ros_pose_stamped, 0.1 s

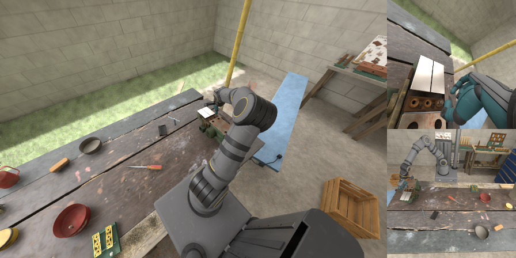R 386 -380 972, -14 1 -99, 74 -66 -11, 8, tips 14 25 91, 15 54 91, 5 37 62. Base. Head -38 52. Camera -2 111 1560, 49 -39 -78, -62 -78 0
pose: {position: {x: 0.3858, y: -0.3803, z: 0.9721}, orientation: {x: -0.910, y: -0.408, z: 0.061, w: 0.034}}
gripper: {position: 0.0080}
thumb: {thumb_x: 0.0144, thumb_y: 0.0248, thumb_z: 0.0907}
index: {index_x: 0.0150, index_y: 0.0541, index_z: 0.0914}
middle: {middle_x: 0.0054, middle_y: 0.0367, middle_z: 0.0620}
base: {forward: 0.0000, left: 0.0000, turn_left: 0.000}
head: {pan: -0.669, tilt: 0.899}

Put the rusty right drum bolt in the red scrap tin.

pose: {position: {x: 0.3859, y: -0.3807, z: 0.9719}, orientation: {x: -0.909, y: -0.410, z: 0.062, w: 0.033}}
gripper: {position: 0.0079}
thumb: {thumb_x: 0.0145, thumb_y: 0.0249, thumb_z: 0.0908}
index: {index_x: 0.0149, index_y: 0.0541, index_z: 0.0914}
middle: {middle_x: 0.0054, middle_y: 0.0369, middle_z: 0.0614}
head: {pan: -0.667, tilt: 0.899}
